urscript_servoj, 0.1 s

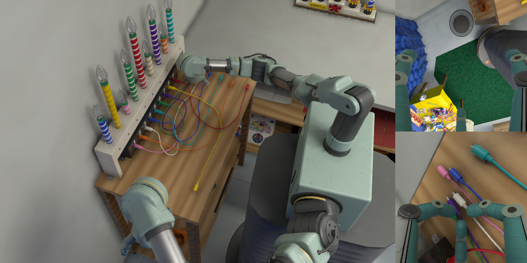R joints 50 44 -44 76 76 -133 -30, 545 -519 35, 1 -54 -84, -3 84 -54, 19, tips 0 -18 133, 16 9 133, -15 9 133. L joints 138 58 -111 107 -107 128 -88, 400 332 363, 0 0 -100, 0 -100 0, 142, tips 0 82 147, 71 -41 147, -71 -41 147. Torso joints 328. Base. Camera 192 618 1303, 18 -55 -82, -96 -27 -3
servoj([0.8794, 0.7685, -0.7710, 1.3290, 1.3276, -2.3266, -0.5297]) # right
rq_move(220) # right
set_thumb([0.000, -0.018, 0.133]) # right
set_index([0.016, 0.009, 0.133]) # right
set_middle([-0.015, 0.009, 0.133]) # right
servoj([2.4004, 1.0106, -1.9448, 1.8643, -1.8618, 2.2265, -1.5392]) # left
rq_move(0) # left
set_thumb([0.000, 0.082, 0.147]) # left
set_index([0.071, -0.041, 0.147]) # left
set_middle([-0.071, -0.041, 0.147]) # left
set_torso([0.328])
set_base([0.000, 0.000, 0.0000])

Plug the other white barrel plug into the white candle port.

servoj([0.8793, 0.7415, -0.7834, 1.2048, 1.2370, -2.2187, -0.5627]) # right
rq_move(221) # right
set_thumb([0.000, -0.017, 0.132]) # right
set_middle([-0.015, 0.009, 0.132]) # right
set_base([0.000, 0.000, 0.0001])
